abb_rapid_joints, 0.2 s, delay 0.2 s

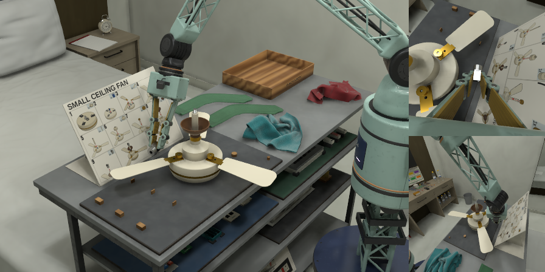R joints 4 48 102 54 32 -117, 876 85 885, 18 41 -89, 91 -41 -1, 21. Torso joints 148. Base. Camera 627 1719 1885, 4 -86 -51, -100 -5 0
MoveAbsJ [4.0,48.4,102.1,54.0,31.6,-117.0], vmax, fine, tool0;
g_MoveTo 20.5;
Set_torso [148.4];
Set_base [0.0,0.0,0.0];

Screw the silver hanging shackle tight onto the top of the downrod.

MoveAbsJ [-1.8,44.3,98.5,21.6,34.6,-80.5], vmax, fine, tool0;
g_MoveTo 9.2;
Set_base [0.0,0.1,0.0];
